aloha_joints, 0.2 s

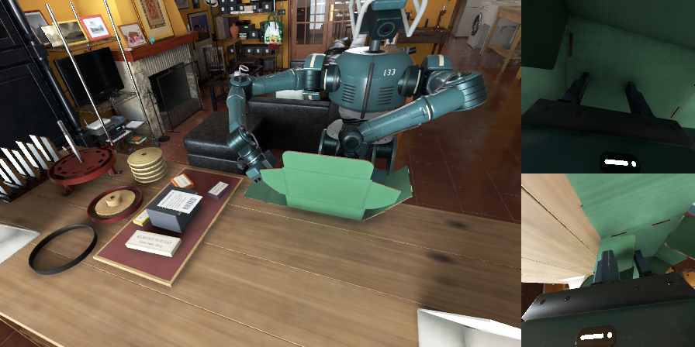R joints 93 51 -105 78 -46 62 -74, 539 -216 913, 4 64 -77, -100 6 0, 0. L joints 104 3 -118 85 -79 64 -102, 466 -28 866, 10 0 -99, 2 -100 0, 66. Torso joints 352. Base. Camera 1153 -19 1450, -74 -32 -59, -35 93 -6
[1.814, 0.060, -2.059, 1.487, -1.372, 1.113, -1.776, 0.60, 1.620, 0.897, -1.828, 1.357, -0.809, 1.087, -1.300, 0.00, 0.352, 0.000, 0.000, 0.000]

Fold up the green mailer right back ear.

[1.796, 0.055, -2.070, 1.478, -1.379, 1.098, -1.776, 0.60, 1.698, 0.901, -1.923, 1.530, -0.856, 0.882, -1.055, 0.00, 0.348, 0.000, 0.000, 0.000]
